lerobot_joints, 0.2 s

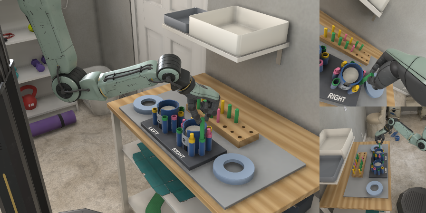R joints 23 3 107 23 -77 -35, 565 -103 189, 4 1 -100, 97 24 4, 2, tips 19 41 148, 21 71 150, 8 53 76, -13 52 67. Torso joints 775. Base. Camera 259 -1115 857, 13 85 -51, 98 -17 -4
{"j1.pos": 22.9, "j2.pos": 2.9, "j3.pos": 106.6, "j4.pos": 22.7, "j5.pos": -77.3, "j6.pos": -35.4, "grip.pos": 2, "thumb_x.pos": 19.5, "thumb_y.pos": 41.0, "thumb_z.pos": 148.2, "index_x.pos": 21.5, "index_y.pos": 70.6, "index_z.pos": 150.0, "middle_x.pos": 8.3, "middle_y.pos": 53.2, "middle_z.pos": 76.1, "ring_x.pos": -13.4, "ring_y.pos": 51.8, "ring_z.pos": 67.1, "t1.pos": 775.2, "forward.pos": 0.0, "left.pos": 0.0, "turn_left.pos": 0.0}

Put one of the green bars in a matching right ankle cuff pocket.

{"j1.pos": 22.9, "j2.pos": 2.1, "j3.pos": 103.2, "j4.pos": 23.1, "j5.pos": -73.3, "j6.pos": -37.2, "grip.pos": 0, "thumb_x.pos": 21.9, "thumb_y.pos": 53.8, "thumb_z.pos": 144.3, "index_x.pos": 23.3, "index_y.pos": 59.8, "index_z.pos": 146.9, "middle_x.pos": 8.2, "middle_y.pos": 53.1, "middle_z.pos": 76.0, "ring_x.pos": -13.4, "ring_y.pos": 51.8, "ring_z.pos": 67.0, "t1.pos": 775.2, "forward.pos": 0.1, "left.pos": 0.0, "turn_left.pos": 0.0}
